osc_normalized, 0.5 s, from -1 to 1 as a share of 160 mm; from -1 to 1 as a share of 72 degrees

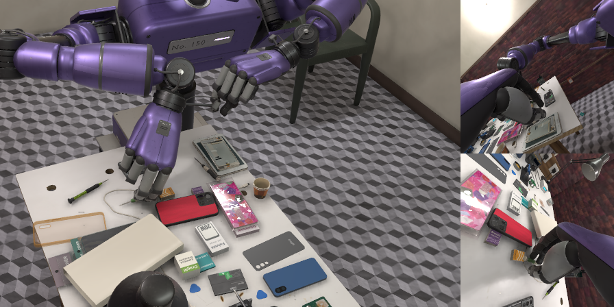R 741 -433 38, -16 -30 -94, 87 -49 0, 18, tips 26 59 218, 41 104 220, 11 102 219, -17 70 116, -37 69 104. L 584 -106 124, 4 -50 -87, -7 87 -50, 0, tips 29 -68 219, 37 -101 220, 11 -78 116, -17 -73 103, -38 -71 93. Camera 1810 -852 1126, -65 42 -64, 48 87 8

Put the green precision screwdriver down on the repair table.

[0.000, 0.000, 0.000, 0.000, 0.000, 0.000, 0.76, 0.000, 0.000, 0.000, 0.004, 0.021, 0.000, -0.002, -0.014, -0.015, 0.000, 0.000, 0.000, 0.000, 0.000, 0.000, 0.000, 0.000, 0.000, 0.000, 0.000, 0.000, 1.00, 0.000, 0.000, 0.000, 0.000, 0.000, 0.000, 0.000, 0.000, 0.000, 0.000, 0.000, 0.000, 0.000, 0.000, 0.000]
